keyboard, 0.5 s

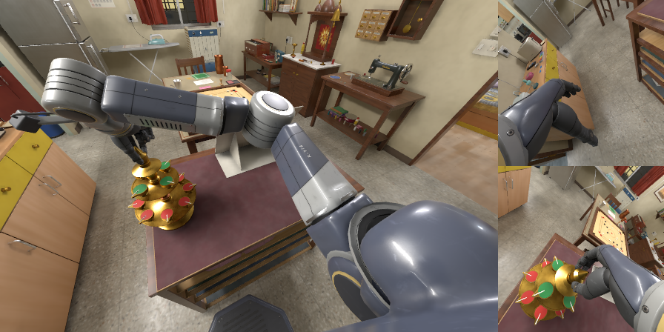R -300 303 344, 0 100 0, -38 0 93, 24, tips 15 27 124, 24 66 126, 6 66 125, -10 42 56, -22 42 51. L -669 462 44, 0 100 0, 50 0 -87, 96, tips 15 12 123, 21 -106 124, 4 -106 125, -13 -107 122, -28 -104 102. Base. Head -25 45. Camera 1445, 0 71 71, 100 0 0

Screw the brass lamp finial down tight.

R> d1 q49 z12 thumb -1 -11 1 index 1 11 1 middle 0 9 1 ring 1 -1 2 little 0 -1 2
